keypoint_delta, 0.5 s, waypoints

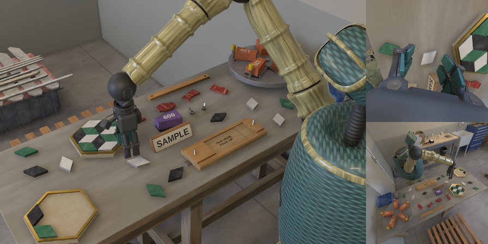R -183 930 1061, 0 100 0, -40 0 92, 65. Base. Camera 1039, 0 62 79, 100 0 0

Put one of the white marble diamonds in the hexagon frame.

R520524528506500502498501499 B500500500
